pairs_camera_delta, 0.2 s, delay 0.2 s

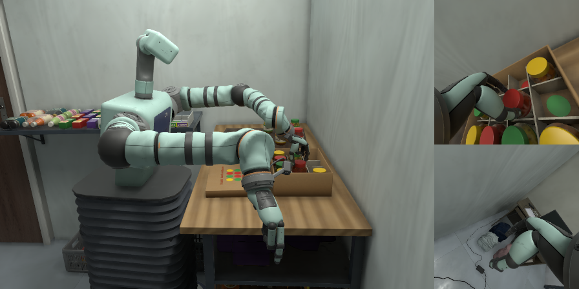R 107 202 673, 4 95 31, 16 30 -94, 38, tips 12 5 104, 13 73 105, 5 37 62. L 297 63 1244, 4 95 31, -91 17 -39, 24, tips 14 -15 105, 13 -65 105, 5 -38 53. Base. Camera 546, -4 -95 -31

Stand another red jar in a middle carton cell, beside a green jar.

R: position x=+0 y=+0 z=+0 rotation rx=-0.1 ry=+0.0 rz=+0.0 grip=+1 thumb thumb_x=+0 thumb_y=+0 thumb_z=+0 index index_x=+0 index_y=-1 index_z=+0 middle middle_x=+0 middle_y=+0 middle_z=+0 | L: position x=+0 y=+2 z=+1 rotation rx=-0.1 ry=+0.0 rz=+0.0 grip=-15 thumb thumb_x=+2 thumb_y=-19 thumb_z=-4 index index_x=+2 index_y=+20 index_z=-4 middle middle_x=+0 middle_y=+0 middle_z=+0 | base forward=+0 left=+0 turn_left=+0.0
